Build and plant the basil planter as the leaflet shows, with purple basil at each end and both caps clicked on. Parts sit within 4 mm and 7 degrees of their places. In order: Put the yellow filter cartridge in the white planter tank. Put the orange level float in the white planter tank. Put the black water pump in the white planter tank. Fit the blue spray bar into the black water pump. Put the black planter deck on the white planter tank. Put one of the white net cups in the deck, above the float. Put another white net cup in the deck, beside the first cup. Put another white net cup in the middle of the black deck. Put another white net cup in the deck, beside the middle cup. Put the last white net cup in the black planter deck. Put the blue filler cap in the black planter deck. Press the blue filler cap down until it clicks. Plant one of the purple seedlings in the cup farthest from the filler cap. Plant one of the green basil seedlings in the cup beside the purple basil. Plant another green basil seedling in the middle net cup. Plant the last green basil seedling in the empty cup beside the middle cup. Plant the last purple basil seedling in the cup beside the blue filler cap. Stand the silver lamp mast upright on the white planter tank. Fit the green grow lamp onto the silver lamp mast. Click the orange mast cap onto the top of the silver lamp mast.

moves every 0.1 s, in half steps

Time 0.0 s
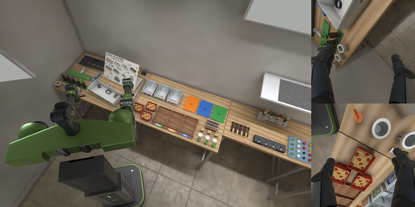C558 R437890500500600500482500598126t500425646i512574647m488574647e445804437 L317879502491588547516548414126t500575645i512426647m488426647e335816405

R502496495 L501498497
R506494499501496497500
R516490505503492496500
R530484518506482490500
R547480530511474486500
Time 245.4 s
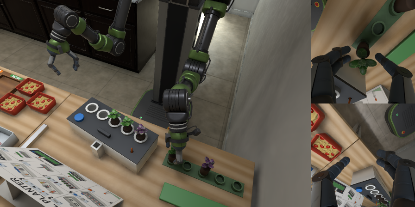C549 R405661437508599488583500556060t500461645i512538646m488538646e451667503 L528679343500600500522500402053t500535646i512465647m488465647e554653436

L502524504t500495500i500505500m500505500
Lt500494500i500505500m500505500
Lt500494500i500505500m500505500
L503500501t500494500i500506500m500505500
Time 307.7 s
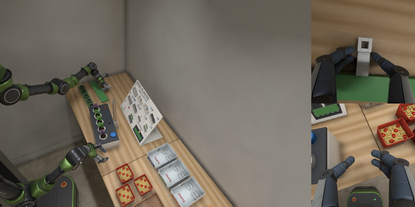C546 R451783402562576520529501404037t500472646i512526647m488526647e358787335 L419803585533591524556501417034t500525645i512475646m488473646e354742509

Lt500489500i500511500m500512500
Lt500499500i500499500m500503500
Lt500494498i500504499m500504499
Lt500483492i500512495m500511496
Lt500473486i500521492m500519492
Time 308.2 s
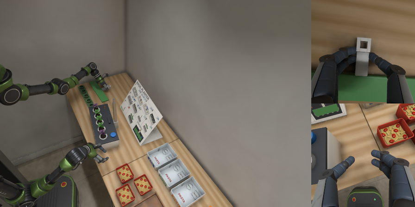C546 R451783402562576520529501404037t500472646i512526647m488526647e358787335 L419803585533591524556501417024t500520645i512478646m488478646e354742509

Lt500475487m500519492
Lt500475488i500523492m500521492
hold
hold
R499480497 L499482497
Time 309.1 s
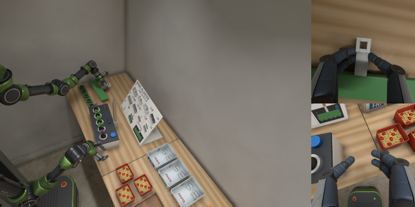C546 R451777402562576520529501404037t500472646i512526647m488526647e362786338 L419796585533591524558501419022t500518644i512479646m488479646e353744507

L526384455500484500500t500482493i500517494m500516495
L540386433500480500500t500479491i500520493m500519493
L551396416500480500500t500476489i500522492m500521492
L561414401500478500500t500475488i500523491m500522491
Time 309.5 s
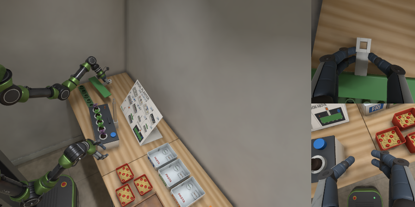C546 R451773401562576520529501404037t500472646i512526647m488526647e364786339 L425779577530591528566501425023t500519644i512479646m488479646e356750501

L568428393498478499500
L571442386498478499500
L573452383498480499500
L576460382500480500500
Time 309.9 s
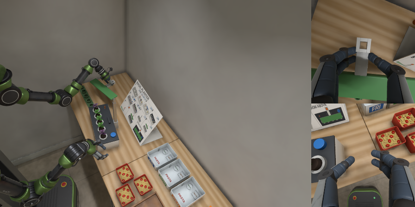C546 R451773402562576520529501404037t500472646i512526647m488526647e364786339 L436770560527591531574501433022t500518644i512479646m488479646e361756492

L577466380500480500500
L576474382500480500500
L571480386500480500500
L559486405498484499500
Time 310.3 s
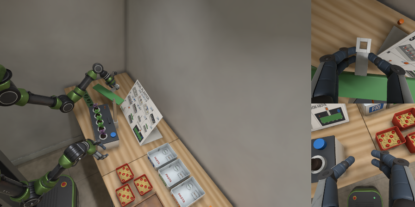C546 R451773401562576520529501404037t500472646i512526647m488526647e364786339 L448765542523591534581501442022t500518644i512479646m488479646e367760482

L546490425498488499500
L527492453
hold
hold
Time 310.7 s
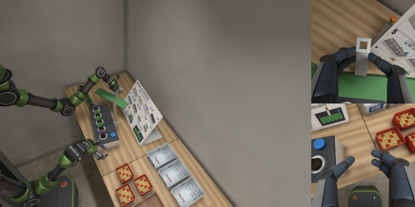C546 R451773401562576520529501404037t500472646i512526647m488526647e364786339 L454764533522591535584500446022t500518644i512479646m488479646e370761477

L500498496
L500498496499500502500
hold
hold
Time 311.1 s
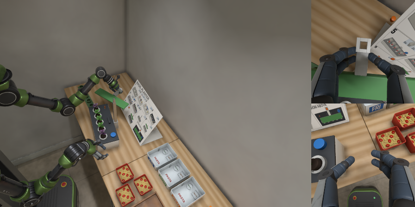C546 R451773402562576520529501404037t500472646i512526647m488526647e364786339 L454765532521591534584501446022t500518644i512479646m488479646e371761477

Lt500476489
hold
L496496498
R499498497
L496494498
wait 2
B497501504
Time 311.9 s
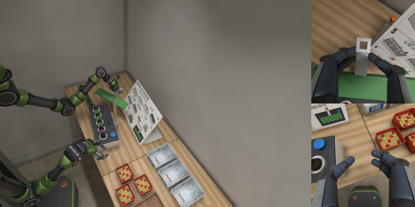C546 R451773402562576520529501404037t500472646i512526647m488526647e364786339 L454764532521592534584501446022t500519644i512479646m488479646e371761477

B488503517
B475505535
B463506551
B456507561
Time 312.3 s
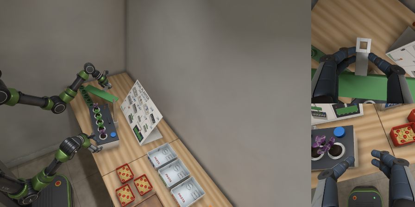C546 R436773416559576527540501408037t500472646i512526647m488526647e357786342 L424765546517592537590501456022t500519644i512479646m488479646e352761481

B454508564
B457508560
B464506550
B476504535
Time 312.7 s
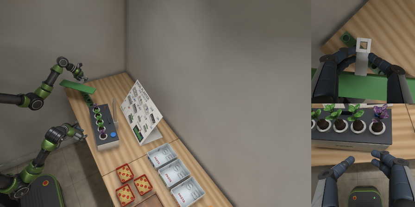C546 R408773433554576536555500416037t500472646i512526647m488526647e345786349 L375764560511592539596500472022t500519644i512479646m488479646e314760484

L509500496 B489502517
hold
hold
hold
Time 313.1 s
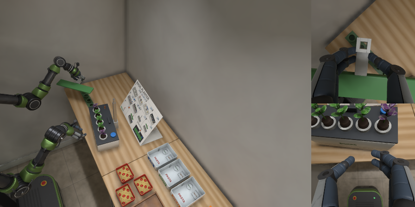C546 R408774435553576537556501417037t500472646i512526647m488526647e343786349 L373765561510592539596501473022t500519644i512479646m488479646e309760484

hold
hold
hold
hold
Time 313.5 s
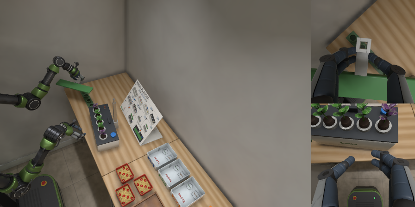C546 R407773435554576537556501417037t500472646i512526647m488526647e343786349 L371764561510591539596500473022t500519644i512479646m488479646e308761484

hold
Lt500477490m500522490
hold
hold
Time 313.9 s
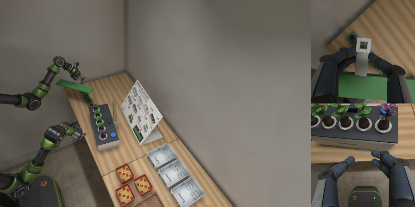C546 R407773435554576537556501417037t500472646i512526647m488526647e343786349 L372764561510592539596501473022t500519644i512479646m488479646e308761484

hold
hold
L511490483500504500500
L525482466500508500500
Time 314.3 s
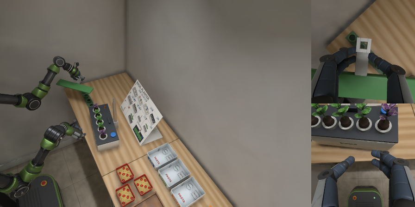C546 R407773435554576537556501417037t500472646i512526647m488526647e343786349 L372764560511591539596501472022t500519644i512479646m488479646e308761484

L543468439499516502500
L558458420497522501500
L571450404497528501500
L577448396497530501500
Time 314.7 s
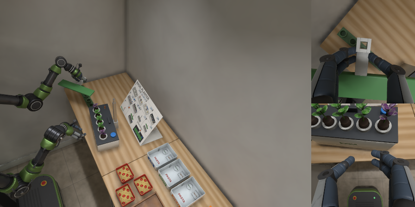C546 R407773435554576537556501417037t500472646i512526647m488526647e343786349 L382758548515592537592501461022t500519644i512479646m488479646e313760481

L582446392497530501500
L583446390496530503500
L583444390496530503500
L581444389496532503500
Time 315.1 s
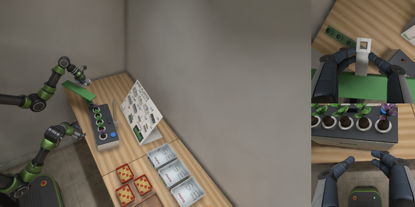C546 R407773435554576537556501417037t500472646i512526647m488526647e343786349 L395750531519592533584501446022t500519644i512479646m488479646e321756478

L581446389497532501500
L581446389497532501500
L582446392499532502500
L582446392499532502500
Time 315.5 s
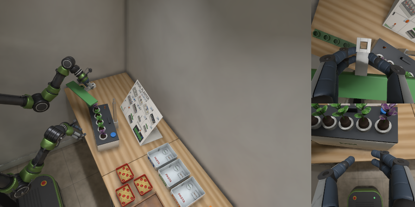C546 R407773435554576537556501417037t500472646i512526647m488526647e343786349 L408742514524593529574502433022t500519644i512479646m488479646e331751474

L582446392498530504500
L583446390496530503500
L581446389496530503500
L581444389497532501500
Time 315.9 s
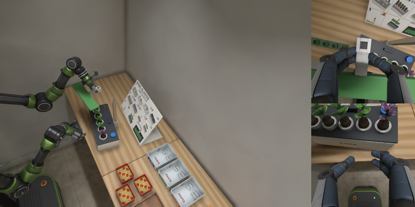C546 R407773435554576537556501417037t500472646i512526647m488526647e343786349 L422734497527593523562502421022t500519644i512479646m488479646e341743469

L580444391499532502500
L580444391499532502500
L578446394499530502500
L576450400499528502500
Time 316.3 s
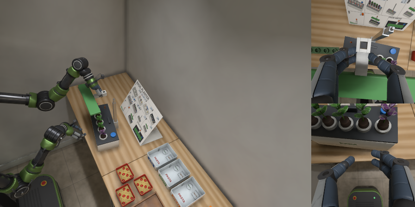C546 R407773435554576537556501417037t500472646i512526647m488526647e343786349 L435726480529594518547502412022t500519644i512479646m488479646e350733462

L559464418499522502500
L542480441500518500500
L522492466
hold
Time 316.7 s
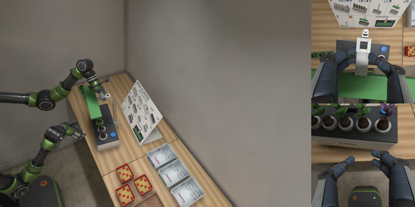C546 R407773435553576537556501417037t500472646i512526647m488526647e343786349 L442723471531594516539503408022t500519644i512479646m488479646e355726457

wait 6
L496498500
hold
L496498500
hold
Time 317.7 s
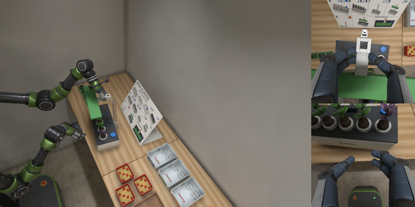C546 R407773435553576537556501417037t500472646i512526647m488526647e343786349 L442723471531594515539502408022t500519644i512479646m488479646e355726457

hold
L504498502505500498500t500477491i500523490m500523490
L514500503514500496500
L527502505524498492500
L535506507531498489500
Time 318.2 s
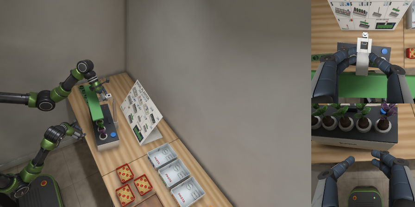C546 R407773435553576537556501417037t500472646i512526647m488526647e343786349 L444723472533592521539507408022t500520645i512481645m488481646e356726456

L535508507532498487500
L528510506526498489500
L517514502517500493500t500475489i500521492m500521490
L505520498509500496500
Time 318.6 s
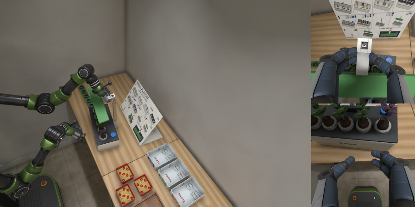C546 R407773435553576537556501417037t500472646i512526647m488526647e343786349 L449725473538586534541518410022t500520645i512481645m488481645e356728452

L498518495
L497516494
L498508499
L501504507
